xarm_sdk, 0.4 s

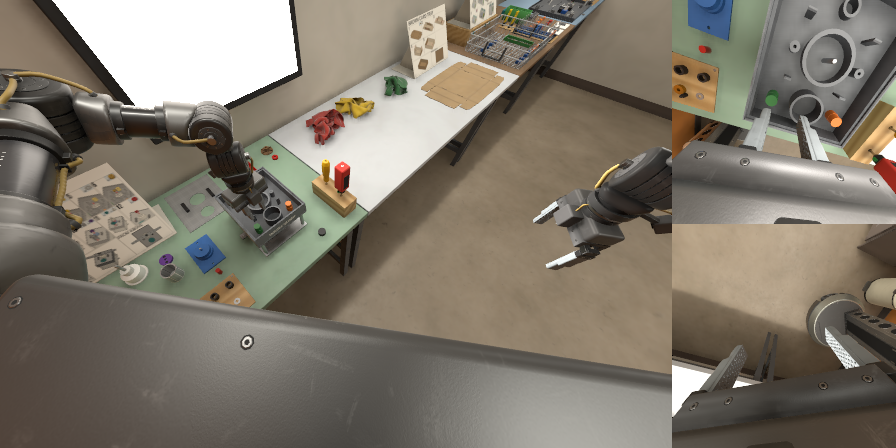R 419 -439 1128, 0 0 -100, -100 6 0, 110. L 471 311 1019, 1 0 -100, 87 -50 1, 38. Base. Camera 117 11 1591, 51 7 -86, 15 -99 0
right.set_servo_cartesian([419.3, -439.0, 1127.9, 179.7, -0.1, -93.7])
right.set_gripper_position(850)
left.set_servo_cartesian([470.6, 311.5, 1019.2, 179.6, -0.5, 60.3])
left.set_gripper_position(290)
base.move(0.0, 0.0, 0.0)

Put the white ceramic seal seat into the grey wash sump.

right.set_servo_cartesian([419.4, -439.9, 1127.5, 179.8, -0.1, -93.7])
left.set_servo_cartesian([380.9, 359.1, 1016.9, 179.9, -0.1, 60.3])
